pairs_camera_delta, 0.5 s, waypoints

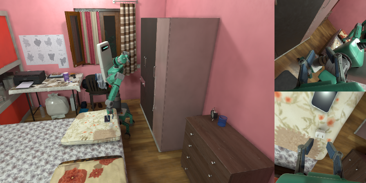R -330 333 2048, 0 91 41, 92 -16 36, 40. L -148 -533 2925, 35 78 -52, -39 -39 -83, 34. Base. Camera 1892, 0 -91 -41

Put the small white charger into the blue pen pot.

R: position x=+1 y=+12 z=+8 rotation rx=-0.2 ry=+0.3 rz=-0.1 | L: position x=+0 y=+0 z=+0 rotation rx=-0.1 ry=+0.0 rz=+0.0 grip=-1 | base forward=+0 left=+0 turn_left=+0.0
